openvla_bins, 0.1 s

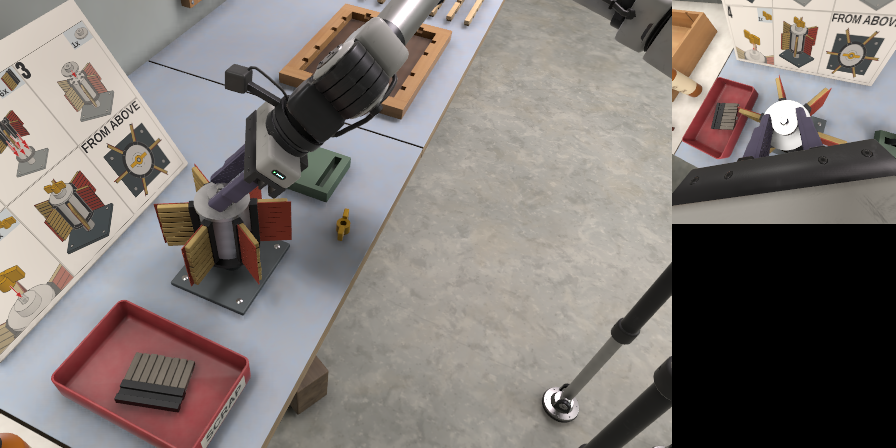R -146 -44 697, -73 50 47, -9 -75 66, 33. Camera 654, 4 -67 -74

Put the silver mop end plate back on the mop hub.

128 128 128 128 128 128 121
